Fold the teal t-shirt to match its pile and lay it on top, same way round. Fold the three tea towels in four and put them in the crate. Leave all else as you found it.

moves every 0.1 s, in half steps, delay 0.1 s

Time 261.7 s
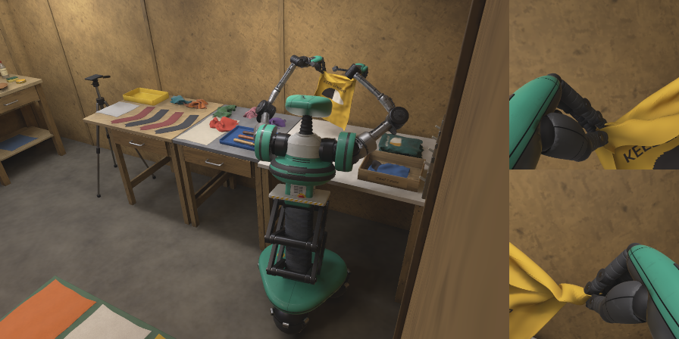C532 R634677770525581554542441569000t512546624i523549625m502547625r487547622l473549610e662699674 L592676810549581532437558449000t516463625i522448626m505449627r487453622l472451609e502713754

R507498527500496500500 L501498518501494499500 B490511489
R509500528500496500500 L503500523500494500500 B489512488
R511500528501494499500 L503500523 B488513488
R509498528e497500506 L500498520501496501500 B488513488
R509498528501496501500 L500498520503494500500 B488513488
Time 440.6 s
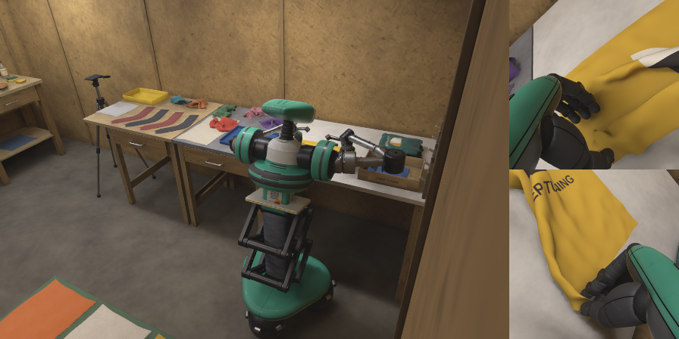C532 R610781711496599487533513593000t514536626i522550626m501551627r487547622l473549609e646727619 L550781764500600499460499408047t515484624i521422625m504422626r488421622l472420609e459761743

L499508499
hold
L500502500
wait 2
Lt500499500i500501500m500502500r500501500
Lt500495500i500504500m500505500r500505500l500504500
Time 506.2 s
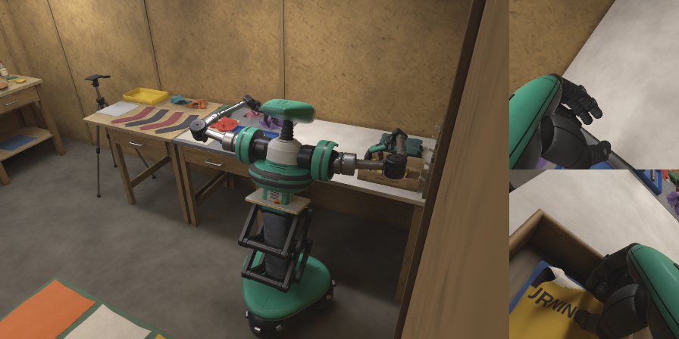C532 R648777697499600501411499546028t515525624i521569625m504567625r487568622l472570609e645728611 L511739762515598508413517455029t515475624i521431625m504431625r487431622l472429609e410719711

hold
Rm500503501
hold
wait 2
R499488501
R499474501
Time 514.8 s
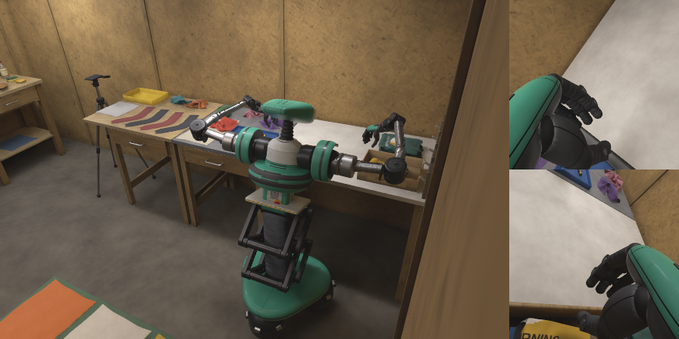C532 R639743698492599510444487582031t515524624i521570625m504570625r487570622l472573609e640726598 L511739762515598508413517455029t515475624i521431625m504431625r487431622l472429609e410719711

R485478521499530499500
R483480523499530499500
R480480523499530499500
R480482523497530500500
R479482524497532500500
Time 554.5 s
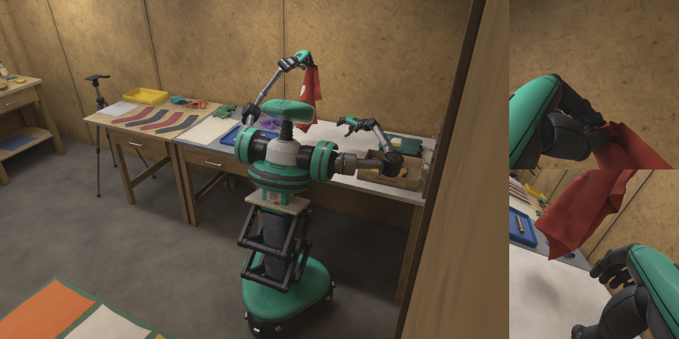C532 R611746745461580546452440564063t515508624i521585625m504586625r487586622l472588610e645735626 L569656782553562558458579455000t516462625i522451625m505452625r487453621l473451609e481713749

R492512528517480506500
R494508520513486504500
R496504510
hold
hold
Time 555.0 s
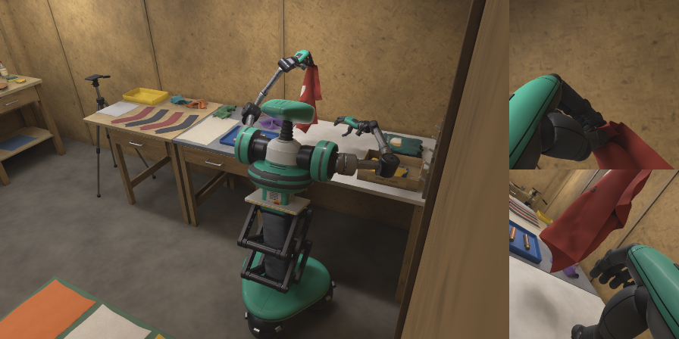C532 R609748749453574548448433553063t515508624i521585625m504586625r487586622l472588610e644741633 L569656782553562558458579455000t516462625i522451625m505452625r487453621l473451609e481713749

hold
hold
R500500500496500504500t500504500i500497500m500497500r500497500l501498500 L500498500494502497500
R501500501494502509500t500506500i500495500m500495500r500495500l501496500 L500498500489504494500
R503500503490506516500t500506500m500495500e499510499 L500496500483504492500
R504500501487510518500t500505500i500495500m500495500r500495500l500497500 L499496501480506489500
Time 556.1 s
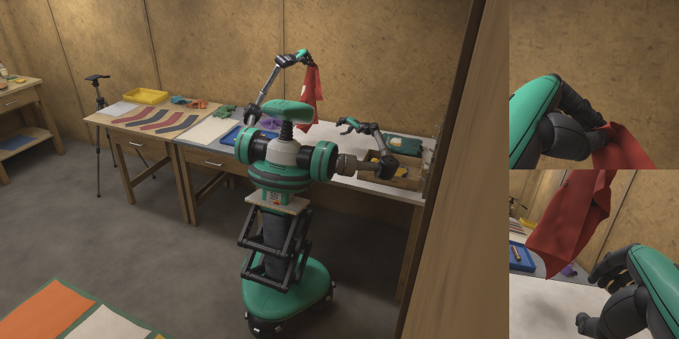C532 R610748750440568541471433568042t515520624i521576625m504578625r487578622l473580610e644744633 L570655782567566535464569438000t516462625i522451625m505452625r487453621l473451609e484713748

R504500501486510520500i500502500 L499498501476508487500
R503502500486510520500 L499498501476508487500
R504500501487510521500 L499496501476508487500
R504500501487510521500 L500500503475508489500
R503500503487508521500e497510497 L500498503476508487500
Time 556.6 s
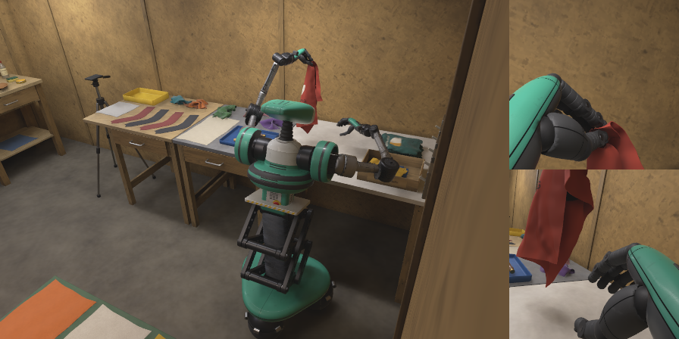C532 R610748750432562539489438578047t515516625i521578625m504578626r487578622l473580610e644746631 L570655782576563515466558426000t516462625i522451625m505452625r487453621l473451609e486714748

R501502501486508520500 L500498503477508489500
R501502501485508521500 L499498501477508489500
R503500500486510523500 L499500501476506487500
R503500500487510521500 L500500500476508487500
R503502500486510520500 L500500503476508487500
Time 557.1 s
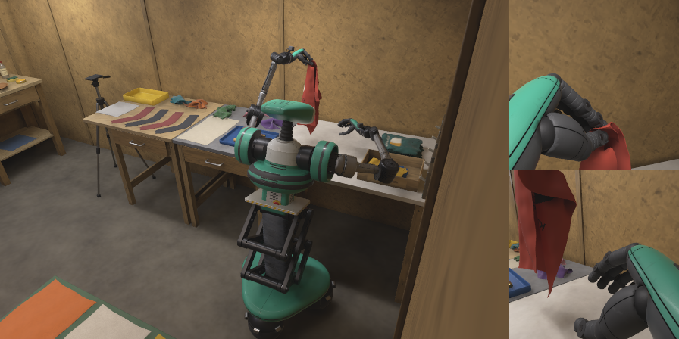C532 R611748751424553538507449585047t515516625i521578625m504578626r487578622l473580610e644746629 L570654782583556497466546418000t516462625i522451625m505452625r487453621l473451609e488716748

R501502501486510520500e497508494 L500498503475508489500
R503502503487510521500 L499498501476508487500
R503502500487508521500 L500498500476508487500
R503500500486508523500 L500502503476508487500
R501500501485510521500 L501500501477508489500
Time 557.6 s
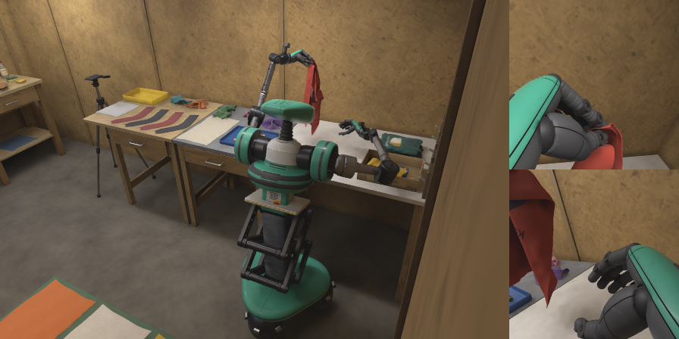C532 R611748751418543538522462590047t515516625i521578625m504578626r487578622l473580610e643747628 L571654782587544480464531412000t516462625i522451625m505452625r487453621l473451609e490718748

R501500501486510520500 L500500503477508489500
R503500500487510521500 L500500500476508487500
R503502500487510521500 L500500500475508489500
R503502500486510520500 L501500499475508489500
R501500501486508520500 L500500500476508487500
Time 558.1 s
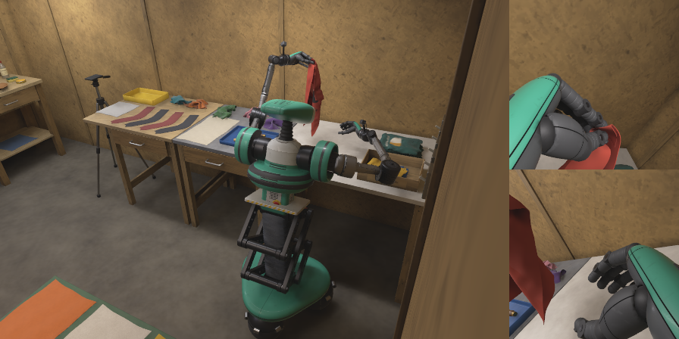C532 R612748752415533541536479591047t515516625i521578625m504578626r487578622l473580610e644745626 L571654782589529466460516410000t516462625i522451625m505452625r487453621l473451609e491720748

R501500501487508521500 L501502501476508487500
R500502500486510523500 L500500503476508487500
R501502499486510520500 L501500501477508489500
R501500499489508517500 L501500499482506490500
R500500500493504513500 L501500499484504493500
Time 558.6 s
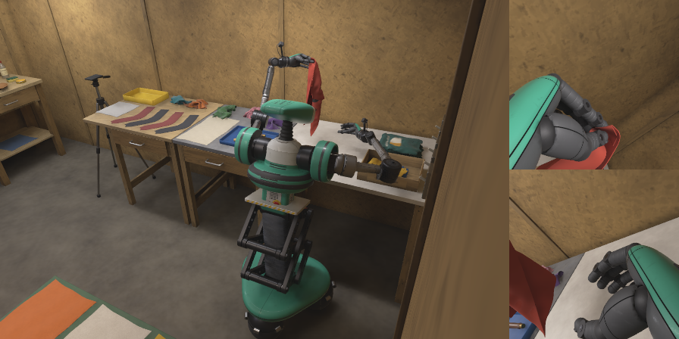C532 R612748752413522544545497589047t515516625i521578625m504578626r487578622l473580610e644742624 L571653782589512456455502411000t516462625i522451625m505452625r487453621l473451609e493724748

R500498500496502507500
hold
L499500499
hold
R500500500
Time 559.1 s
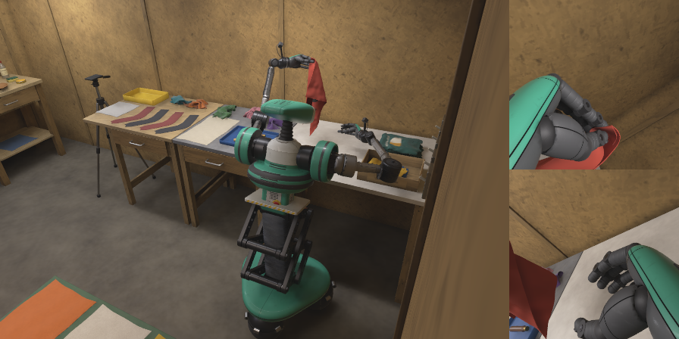C532 R612748752413520545546500589047t515516625i521578625m504578626r487578622l473580610e644742624 L571653782589509454454500411000t516462625i522451625m505452625r487453621l473451609e494725748

hold
hold
hold
hold
hold
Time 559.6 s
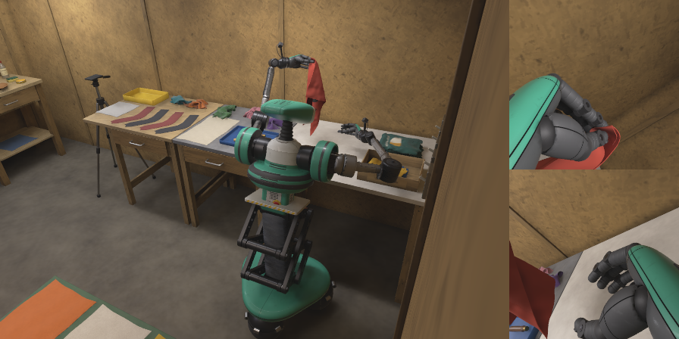C532 R612748752413520545546500589047t515516625i521578625m504578626r487578622l473580610e644742624 L571653782589509454454500411000t516462625i522451625m505452625r487453621l473451609e494725748

hold
hold
hold
hold
hold
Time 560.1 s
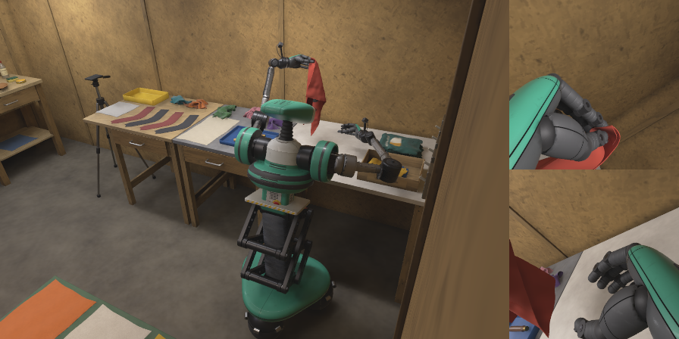C532 R612748752413520545546500589047t515516625i521578625m504578626r487578622l473580610e644742624 L571653782589509454454500411000t516462625i522451625m505452625r487453621l473451609e494725748

hold
hold
hold
hold
hold
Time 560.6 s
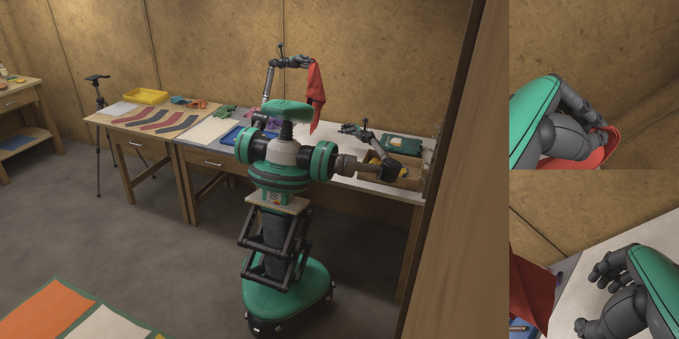C532 R612748752413520545546500589047t515516625i521578625m504578626r487578622l473580610e644742624 L571653782589509454454500411000t516462625i522451625m505452625r487453621l473451609e494725748

hold
hold
hold
hold
hold
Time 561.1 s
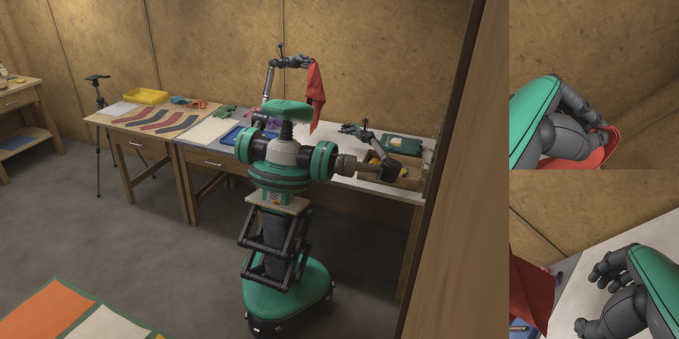C532 R612748752413520545546500589047t515516625i521578625m504578626r487578622l473580610e644742624 L571653782589509454454500411000t516462625i522451625m505452625r487453621l473451609e494725748

hold
hold
hold
hold
hold
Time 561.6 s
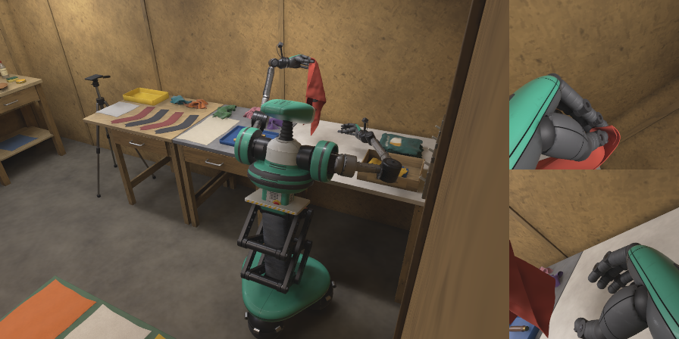C532 R612748752413520545546500589047t515516625i521578625m504578626r487578622l473580610e644742624 L571653782589509454454500411000t516462625i522451625m505452625r487453621l473451609e494725748

hold
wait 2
Re497516500
Re493532501
Re490540501
R499498499e489542503
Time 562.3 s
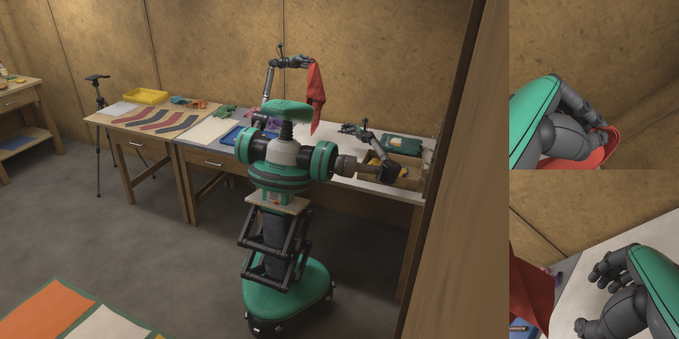C532 R612748752413520545546500589047t515516625i521578625m504578626r487578622l473580610e643747624 L571653782589509454454500411000t516462625i522451625m505452625r487453621l473451609e494725748

Re487544504
Re484548507
Re479552510
Re477552511
R496498499500502500500e483536506 L499498499500496500500
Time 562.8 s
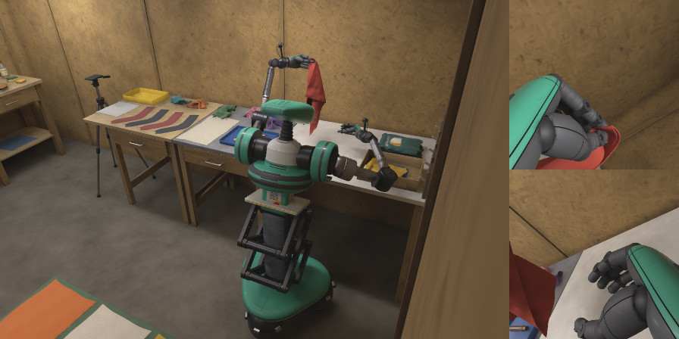C532 R612748752413521545546500589047t515516625i521578625m504578626r487578622l473580610e639759626 L571653782589509454454500411000t516462625i522451625m505452625r487453621l473451609e494725748

R492498497500504500500e493516499 L501498499500490500500
R486494497500508500500e503496489 L501496499500484500500
R483492497500512500500 L501496499500478500500e486510503
R480492497500512500500 L501496499500476500500
R480490494500512500500 L500496497500474500500
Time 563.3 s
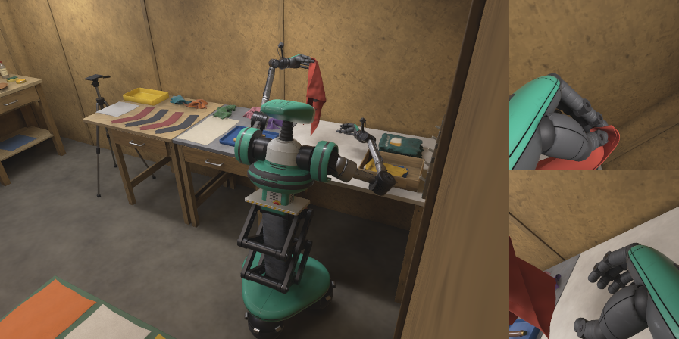C532 R610747752416521550552500586047t515516625i521578625m504578626r487578622l473580610e639758624 L572653782594509466466500406000t516462625i522451625m505452625r487453621l473451609e492726748

R480494494500512500500 L501498499500476500500
R479492496500512500500 L503496497501476499500
R479492496500512500500 L504496499501476499500
R477492494500512500500 L503496497500474500500
R479492496500512500500e497506497 L503496497500476500500
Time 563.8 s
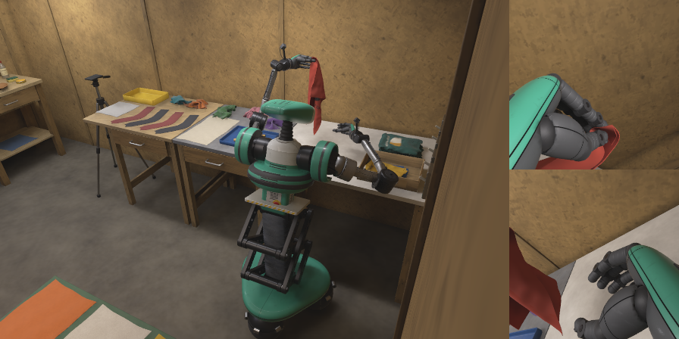C532 R605745751422521559561500580047t515516625i521578625m504578626r487578622l473580610e640755621 L573652783599508487487500401000t516462625i522451625m505452625r487453621l473451609e491727749

R479492496500512500500 L503494497500476500500
R479492496499512499500 L504496499500476500500
R479494496500512500500 L504496499500476500500
R480492497500512500500 L504496496500476500500
R480492497500512500500 L503496497500474500500
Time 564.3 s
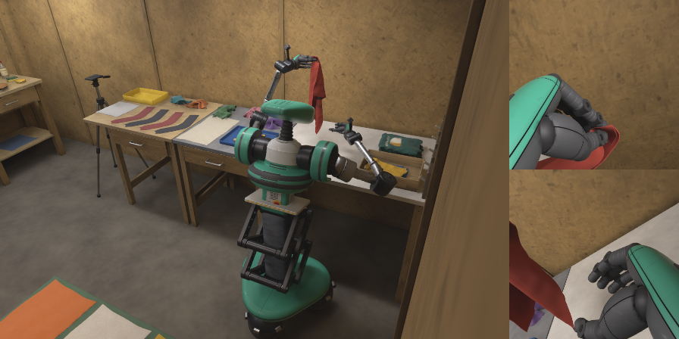C532 R600744750429521567569500573047t515516625i521578625m504578626r487578622l473580610e638761622 L574651783599508508508500400000t516462625i522451625m505452625r487453621l473451609e492725748

R480492497500512500500 L504496499500474500500
R479494496500512500500 L504496499500476500500
R479494496500512500500 L504496499500476500500
R479492496500512500500 L506496497500476500500
R480492497500512500500e489520520 L504496499500474500500
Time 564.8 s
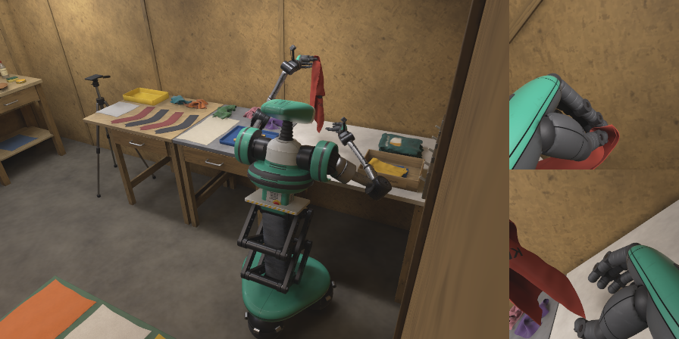C532 R595742750437521575576500565047t515516625i521578625m504577626r487578622l473580610e633769626 L574650784595508530530500405000t516462625i522451625m505452625r487453621l473451609e496722747

R480492497499512499500e487518521 L504496499500474500500e511476494
R480492497499512499500e485520524 L506496497500476500500
R479490496500512500500e482522524 L504494499500476500500e507470493
R483494497500510500500e486518520 L504498499500480500500e503472494
R487494499500508500500e490512516 L501496499500484500500
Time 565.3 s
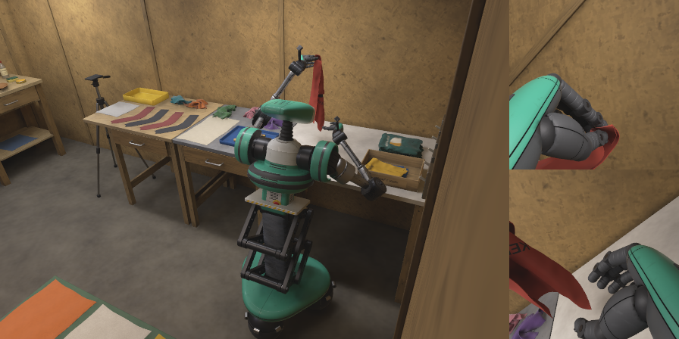C532 R591740749445521581583500556047t515516625i521578625m504577626r487578622l473580610e630774631 L576650784587508549549500413000t516462625i522450625m505452625r487453621l473451609e498715745

hold
hold
L500500500
hold
hold
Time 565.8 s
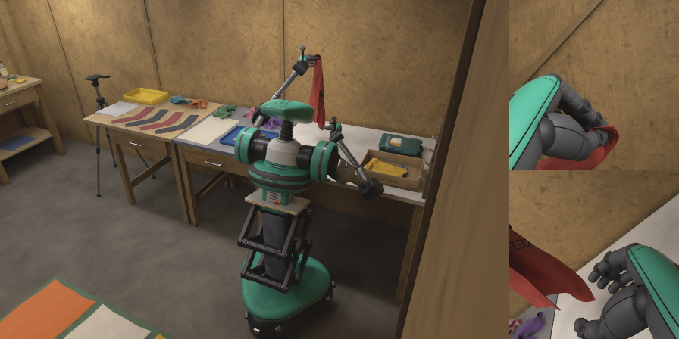C532 R590739749448521582584500554047t515516625i521578625m504577626r487578622l473580610e629774632 L576650784584509553554500416000t516462625i522450625m505452625r487453621l473451609e498714745

hold
L500500500
hold
hold
hold
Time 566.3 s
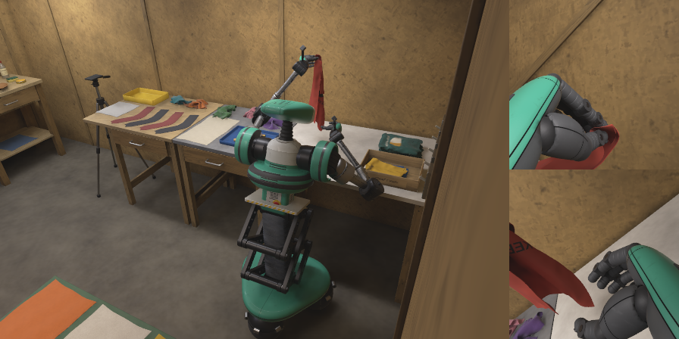C532 R590739749448521582584500554047t515516625i521578625m504577626r487578622l473580610e629774632 L576650784584509553553500416000t516462625i522450625m505452625r487453621l473451609e498714745

hold
hold
hold
hold
hold
